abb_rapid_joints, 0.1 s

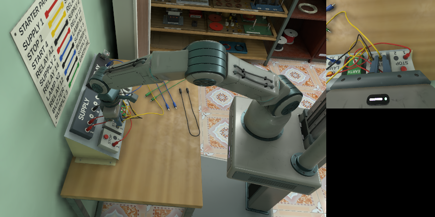R joints -34 52 -37 84 31 64 -19, 607 108 899, -16 -3 -99, -14 99 -1, 10. Torso joints 536. Base. Camera 366 653 1692, 9 -63 -77, -98 -20 6
MoveAbsJ [-33.7,52.4,-36.6,84.0,31.2,63.8,-18.7], vmax, fine, tool0;
g_MoveTo 10.2;
Set_torso [535.6];
Set_base [0.0,0.0,0.0];

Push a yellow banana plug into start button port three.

MoveAbsJ [-34.1,52.0,-36.7,84.7,31.2,62.9,-18.7], vmax, fine, tool0;
g_MoveTo 0.0;
Set_base [-0.1,0.0,0.0];
